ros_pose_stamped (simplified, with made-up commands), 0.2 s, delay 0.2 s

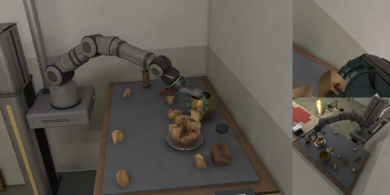R 632 -333 160, 15 -8 -99, 90 -41 17, 37, tips 13 13 105, 18 63 106, 3 63 105. Base. Camera 419 -1230 694, 2 89 -46, 100 -6 -5
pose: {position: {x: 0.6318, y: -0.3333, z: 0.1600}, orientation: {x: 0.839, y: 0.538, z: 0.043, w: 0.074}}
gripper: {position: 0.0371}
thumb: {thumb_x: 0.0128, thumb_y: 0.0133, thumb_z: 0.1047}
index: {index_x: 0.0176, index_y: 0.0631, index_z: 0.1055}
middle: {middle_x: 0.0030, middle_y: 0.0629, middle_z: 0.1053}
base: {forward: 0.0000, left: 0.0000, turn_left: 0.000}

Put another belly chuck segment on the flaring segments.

pose: {position: {x: 0.6307, y: -0.3432, z: 0.1476}, orientation: {x: 0.843, y: 0.531, z: 0.043, w: 0.075}}
gripper: {position: 0.0225}
thumb: {thumb_x: 0.0137, thumb_y: 0.0251, thumb_z: 0.1029}
index: {index_x: 0.0171, index_y: 0.0555, index_z: 0.1043}
middle: {middle_x: 0.0032, middle_y: 0.0585, middle_z: 0.1044}
